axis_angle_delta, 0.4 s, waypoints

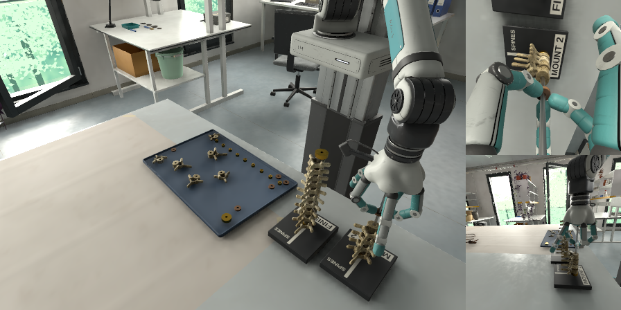R 487 528 160, 0 0 -100, -78 63 0, 12, tips 0 -15 133, 89 -29 145, 8 11 132, -8 11 131, -96 -31 142. Base. Camera 974 721 626, -45 -68 -59, -83 56 -2

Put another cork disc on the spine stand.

rotation: 0.76 -0.56 -0.34 0.1; gripper: 1.6; thumb: 0.0 -0.3 0.0; index: 0.4 -0.2 -0.2; middle: 0.2 0.2 0.0; ring: -0.2 0.2 0.0; little: 0.0 0.0 0.0
base: 0.0 0.0 0.0
